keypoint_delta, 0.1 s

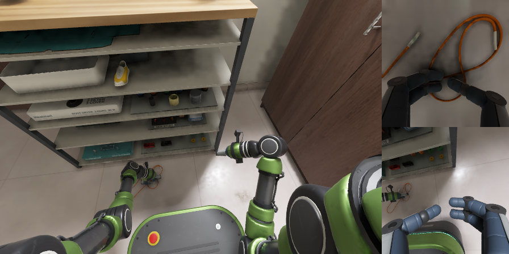R 166 651 332, -13 93 35, 99 11 7, 13, tips 0 -16 129, 12 15 131, -12 14 131. L -253 1045 339, 0 100 0, 98 0 22, 7, tips 0 12 128, 12 -12 131, -12 -12 130. Base. Camera 1045, 0 80 60, 100 0 0

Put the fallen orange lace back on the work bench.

R500500500496499500505500501t500501500i500500500m500500500 L500503499495499499504499501t500497501i500505500m500505500 B500500500
